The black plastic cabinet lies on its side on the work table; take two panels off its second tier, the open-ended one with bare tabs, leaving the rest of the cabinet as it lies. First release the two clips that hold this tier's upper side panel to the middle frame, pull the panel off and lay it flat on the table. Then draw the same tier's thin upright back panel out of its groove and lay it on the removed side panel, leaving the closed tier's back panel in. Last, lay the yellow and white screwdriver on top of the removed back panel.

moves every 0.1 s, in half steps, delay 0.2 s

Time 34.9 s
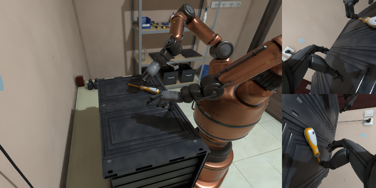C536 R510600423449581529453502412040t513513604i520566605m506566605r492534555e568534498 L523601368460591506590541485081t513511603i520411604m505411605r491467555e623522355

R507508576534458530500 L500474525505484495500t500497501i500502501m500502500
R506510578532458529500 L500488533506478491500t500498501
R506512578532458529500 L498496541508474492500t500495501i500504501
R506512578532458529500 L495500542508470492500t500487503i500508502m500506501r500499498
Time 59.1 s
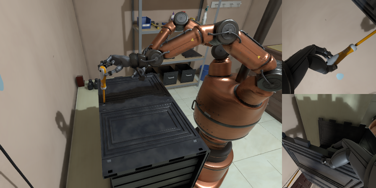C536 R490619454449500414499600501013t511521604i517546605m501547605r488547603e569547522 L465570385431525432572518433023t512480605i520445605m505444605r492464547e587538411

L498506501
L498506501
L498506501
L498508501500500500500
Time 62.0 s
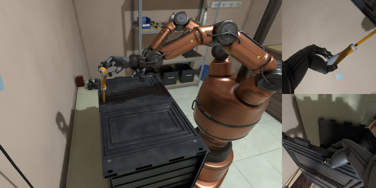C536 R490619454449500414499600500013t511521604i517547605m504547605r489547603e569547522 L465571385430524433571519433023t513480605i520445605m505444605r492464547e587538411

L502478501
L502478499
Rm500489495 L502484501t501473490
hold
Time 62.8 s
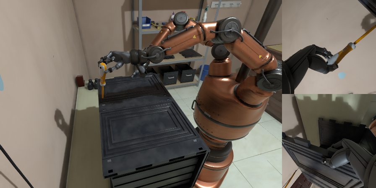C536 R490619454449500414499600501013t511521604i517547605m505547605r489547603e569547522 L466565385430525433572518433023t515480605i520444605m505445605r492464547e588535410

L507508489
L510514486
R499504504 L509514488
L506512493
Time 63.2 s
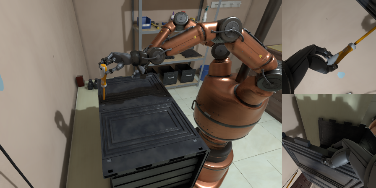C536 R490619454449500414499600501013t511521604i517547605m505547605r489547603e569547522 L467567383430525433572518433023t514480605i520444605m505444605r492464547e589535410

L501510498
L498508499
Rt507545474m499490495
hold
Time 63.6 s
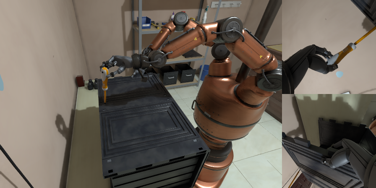C536 R490619454449500414499600500013t511521604i517547605m505547605r489547603e569547522 L468569382430525433571518433023t514480605i520444605m505444605r492464547e589535409

L499500502t500474491
hold
Rm501489494 L499500504
R498504506 L497498505
L494498507
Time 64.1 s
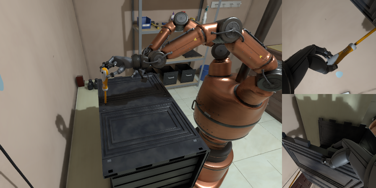C536 R490619454449500414499600501013t511521604i516547605m503547605r489547603e569547522 L468569382430525433572518433023t513480605i520444605m505444605r492464547e589535409

L495500505
hold
hold
L499500502
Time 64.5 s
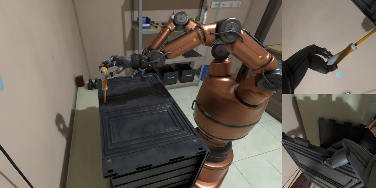C536 R490619454449500414499600500013t512521604i516547605m505547605r489547603e569547522 L467569383430525433572518433023t513480605i520445605m505444605r492464547e588536410

L495500505
L492500508
L492500508
hold
hold
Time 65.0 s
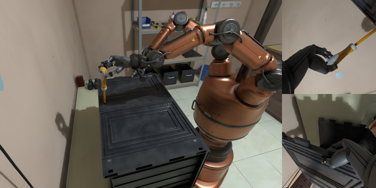C536 R490619454449500414499600500013t512521604i517547605m505547605r489547603e569547522 L466570383430525433572518433023t513480605i520445605m505444605r492464547e588537410

Rt508545473i500476487m499490495r501492497 L499500502
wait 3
L498502501
L498504501
L498506501
L499506502
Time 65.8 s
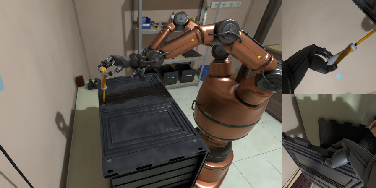C536 R490619454449500414499600501013t512521604i517547605m504547605r488547603e569547522 L466570384430524433571518433023t513480605i520445605m505444605r492464547e587537410

L499506502
hold
L498506501
L498506501
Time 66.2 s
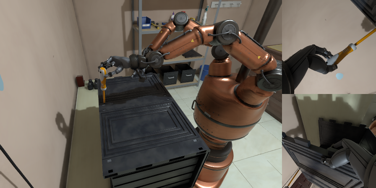C536 R490619454449500414499600501013t512521604i517547605m504547605r488547603e569547522 L466570384430524433571519433023t513480605i520445605m505444605r492464547e587538411

L498508501
hold
L498508501
L498510501
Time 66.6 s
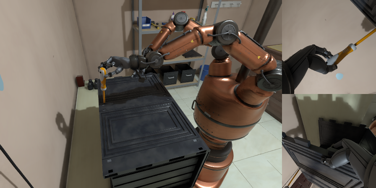C536 R490619454449500414499600501013t512521604i517547605m504547605r488547603e569547522 L465571384430524433571519433023t512480604i520445605m505444605r492464547e587538411

Rr502491496
L498512499
L498512501
L498514501
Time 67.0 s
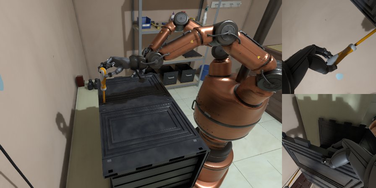C536 R490619454449500414499600501013t512521604i517547605m504547605r488547603e569547522 L465571384430524433571519433023t511480604i520445605m505444605r492464547e586538411

hold
L498514499
L498516501
R498500501500500500500 L498500501500500500500
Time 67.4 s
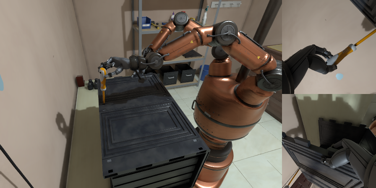C536 R490619454449500414499600501013t512521604i517547605m504547605r489547603e569547522 L465571384430524433571519433023t511480604i520445605m505444605r492464547e586539411

L498500499501500498500t505474491i499513496
hold
hold
L500506500
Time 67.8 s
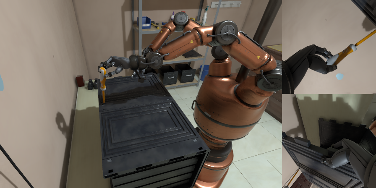C536 R490619454449500414498600501013t512521604i517547605m504547605r489547603e569547522 L465571384430524433571520433023t512480604i520445605m505444605r492464547e586539411

hold
hold
L500506500499500498500
hold
R499502504
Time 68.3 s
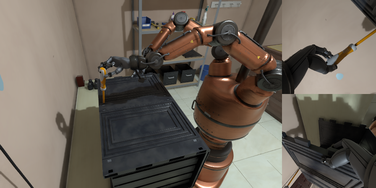C536 R490619454449500414498600501013t512521604i517547605m504547605r489547603e569547522 L465571384430524433571520433023t512480604i521445605m505444605r492464547e587538411

hold
L500502500
L501494498
L501488498501500498500
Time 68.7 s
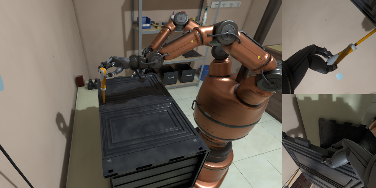C536 R490619454449500414498600501013t512521604i517547605m504547605r489547603e569547522 L465571384430524433571519432023t513480604i521445605m505444605r492464547e587538411

L502482499
L502476499
L502476499
L502484499
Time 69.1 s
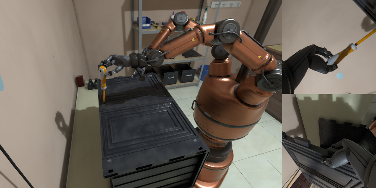C536 R490619454449500414498600501013t512521604i517547605m504547605r489547603e569547522 L466568384430525433571518432023t513480605i521445605m506444605r492464547e588537410

hold
L499498502
hold
hold
R499502504 L497502503498500499500
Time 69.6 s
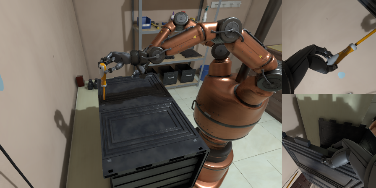C536 R490619454449500414498600501013t512521604i517547605m504547605r489547603e569547522 L466565384430525433571518432023t513480605i521445605m506444605r492464547e589535410

L493506511495500497500
L492508516493498496500
L492508516492498498500
L495510511494500498500
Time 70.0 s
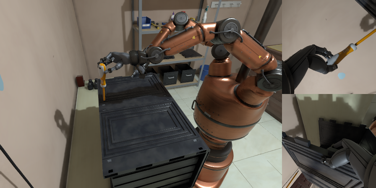C536 R490619454449500414498600501013t512521604i517547605m504547605r489547603e569547522 L465566385431524432572516432023t513480605i521445605m506444605r492464547e588536410

L497512503
hold
L498504501
hold
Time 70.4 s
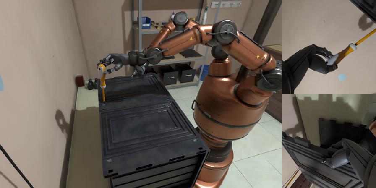C536 R490619454449500414498600501013t512521604i517547605m504547605r489547603e569547522 L464569386431522431572513432023t513480605i521445605m506444605r492464547e587539413

Ri499477487r502490495
hold
R499504504 L500500500
L501504498
L498506499
R497504505 L498506499
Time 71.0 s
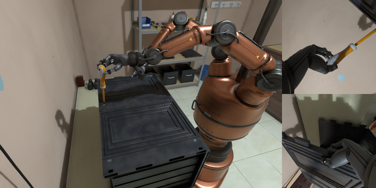C536 R490619454449500414498600501013t512521604i518547605m504547605r489547603e569547522 L464569386431522431572513432023t513480605i521445605m506444605r492464547e586539413

L498506501
L499508502
L498508501
L498510501
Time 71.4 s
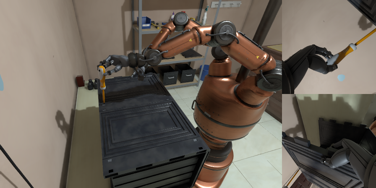C536 R490619454449500414498600501013t513521604i518547605m504547605r489546603e569548522 L464570386431522431572513432023t513480605i521445605m506444605r492464547e586540413

L498512501
R498504506 L498512501
L498512501
hold
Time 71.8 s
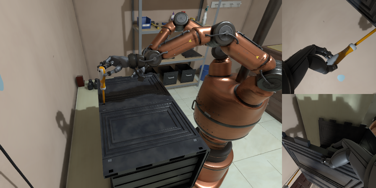C536 R490619454449500414498600501013t513521604i518547605m504547605r489546603e569548522 L464571386431522431572513432023t513480604i521445605m505444605r492464547e586540414

L498514499
R498504508
R500504508 L498516501
L498516501t505474491i497513496m499514494
R499504510
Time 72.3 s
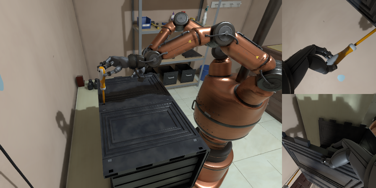C536 R490619454449500414498600501013t513521604i518547605m504547605r489547603e569548522 L464571386431522431572514432023t512480604i521445605m505444605r492464547e586541414

hold
hold
hold
R499506510
hold
hold
L498516501
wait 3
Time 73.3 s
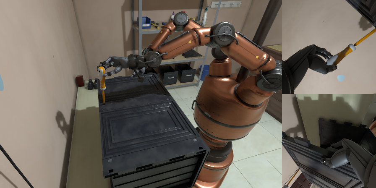C536 R490619454449500414498600501013t513521604i518547605m504547605r489546603e569548522 L464571386431521431572514432023t511480604i519445605m504444605r492464547e586541414

L498510501
L499502502
L500492500
L502482501
L502472501
R501504511i498478488 L501472502
